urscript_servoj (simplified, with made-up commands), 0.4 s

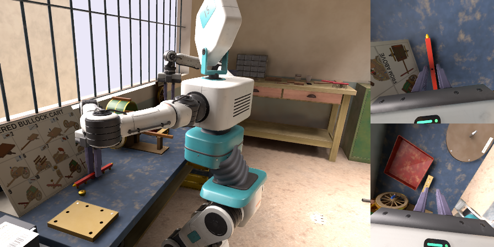R joints 110 43 -90 99 -73 101 -62, 450 -200 988, 0 0 -100, -87 -49 0, 26. L joints 102 85 -105 119 -91 86 -48, 356 397 827, 0 0 -100, -99 -13 0, 27. Torso joints 275. Base. Camera -435 969 1334, 52 -80 -31, -83 -56 4
right: servoj([1.9258, 0.7501, -1.5724, 1.7250, -1.2746, 1.7609, -1.0758])
right: rq_move(203)
left: servoj([1.7748, 1.4847, -1.8326, 2.0793, -1.5832, 1.5073, -0.8446])
left: rq_move(200)
set_torso([0.275])
set_base([0.000, 0.000, 0.0000])

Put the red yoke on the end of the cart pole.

left: servoj([1.7800, 1.4852, -1.8259, 2.0802, -1.5773, 1.5177, -0.8453])
left: rq_move(255)
set_base([0.000, 0.000, 0.0001])
